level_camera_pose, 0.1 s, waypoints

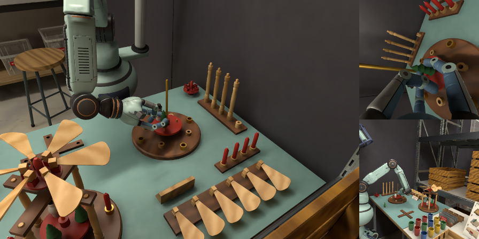R -34 510 667, 87 36 34, -36 93 -8, 29, tips 0 28 102, 17 9 147, -16 12 147. Base. Camera 1432, 2 62 78, 100 -4 0
R492627417587536534464593492029t500500500i500500500m500500500 B500500500

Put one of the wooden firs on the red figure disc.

R492629416585539535460592496015t500500499i489499496m509498496
